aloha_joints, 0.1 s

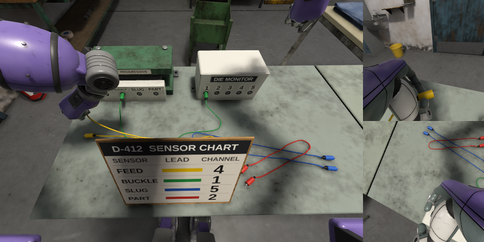R joints 140 47 -105 92 -99 93 50, 599 -314 321, 80 -31 -51, -57 -13 -81, 16, tips 17 25 106, 17 68 108, 6 43 74, -10 40 66. L joints 126 47 -127 115 -106 103 24, 428 328 98, 33 26 -91, 61 -80 0, 2, tips 18 -33 106, 18 -57 108, 6 -45 62, -10 -43 55. Torso joints 440. Base. Head 0 59. Camera 151 2 488, 51 0 -86, 0 -100 0
[2.206, 0.814, -2.224, 2.008, -1.841, 1.799, 0.426, 0.03, 0.018, -0.033, 0.106, 0.018, -0.057, 0.108, 0.006, -0.045, 0.062, -0.010, -0.043, 0.055, 2.444, 0.829, -1.830, 1.609, -1.734, 1.623, 0.868, 0.16, 0.017, 0.025, 0.106, 0.017, 0.068, 0.108, 0.006, 0.043, 0.074, -0.010, 0.040, 0.066, 0.440, 0.000, 0.000, 0.000, 0.002, 1.031]

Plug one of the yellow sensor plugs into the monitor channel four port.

[2.206, 0.812, -2.223, 2.009, -1.840, 1.801, 0.428, 0.00, 0.019, -0.042, 0.102, 0.020, -0.047, 0.102, 0.006, -0.045, 0.063, -0.010, -0.043, 0.055, 2.444, 0.832, -1.830, 1.610, -1.734, 1.622, 0.866, 0.16, 0.017, 0.025, 0.106, 0.017, 0.068, 0.108, 0.006, 0.044, 0.074, -0.010, 0.041, 0.066, 0.440, -0.003, -0.008, -0.052, 0.002, 1.031]
